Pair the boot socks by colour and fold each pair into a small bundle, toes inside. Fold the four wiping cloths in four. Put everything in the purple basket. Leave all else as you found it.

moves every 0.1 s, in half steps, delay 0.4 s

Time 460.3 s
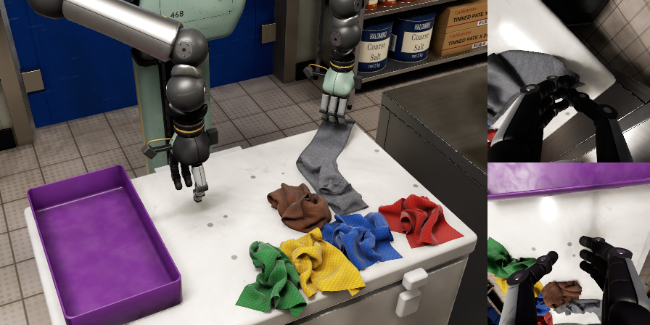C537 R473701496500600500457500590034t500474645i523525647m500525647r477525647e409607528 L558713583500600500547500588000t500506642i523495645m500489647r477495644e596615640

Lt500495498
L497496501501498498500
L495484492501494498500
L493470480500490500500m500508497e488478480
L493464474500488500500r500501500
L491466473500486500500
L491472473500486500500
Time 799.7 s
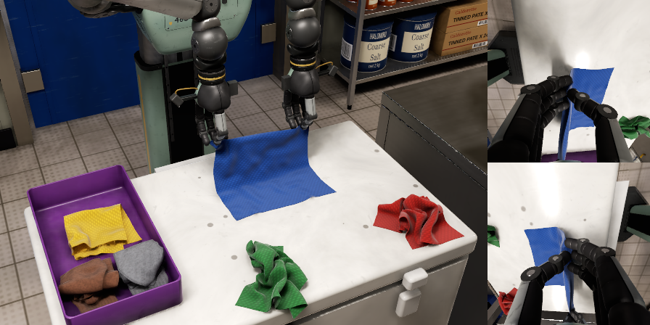C537 R483699538504600492458509590000t500494643i523503644m500511647r477504645e416595525 L534702560504599491543490410000t500506643i523495644m500489647r477495645e581597608

hold
L499498502
hold
hold
R505500491506500502500e506498500 L504500489504500501500
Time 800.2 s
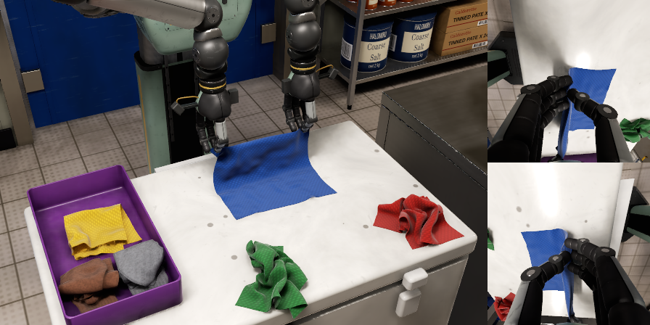C537 R484703537503600493458508590000t500494643i523503644m500511647r477504645e418598524 L534703559504600492543492410000t500506643i523495644m500489647r477495645e581598607

R511502483509500504500 L509502478509500504500
R513504477511500504500 L513504471510500506500
R512508475510498506500 L513506471510500506500
R513508473510498506500 L513506471511500504500
R513506473513500505500 L513506471513500505500
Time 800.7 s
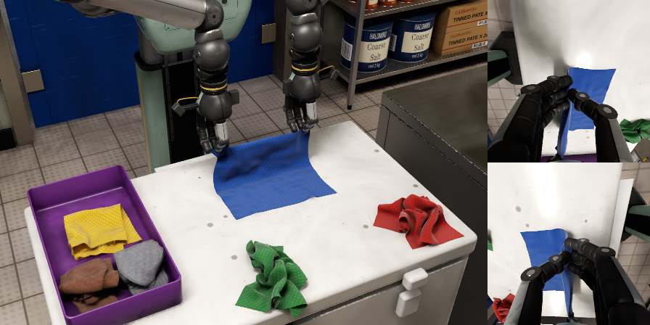C537 R484703536503600495458505590000t500494643i523503644m500511647r477504645e418598524 L535703558503600494543494410000t500506643i523495644m500489647r477495645e581598607

R513506471513500505500 L512506470512500507500
R514510469512500507500 L512508468512500507500
R516512470512500507500 L514510469513500505500
R516512470513500505500 L515512472513500505500
R513514471513500505500 L513514471513500505500
